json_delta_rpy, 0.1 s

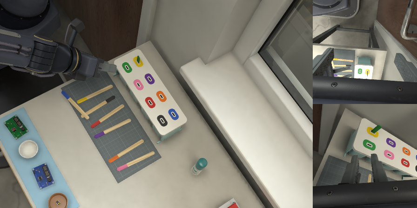R 385 245 116, 17 71 -68, 80 30 51, 22. L 203 305 299, 0 0 -100, 0 100 0, 110. Camera 830 -32 1171, -25 29 -92, 53 84 12

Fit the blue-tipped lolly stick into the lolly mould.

{"right": {"position": {"x": -1.9, "y": -7.5, "z": -1.6}, "rotation": {"roll": -4.4, "pitch": -5.1, "yaw": 3.5}}}
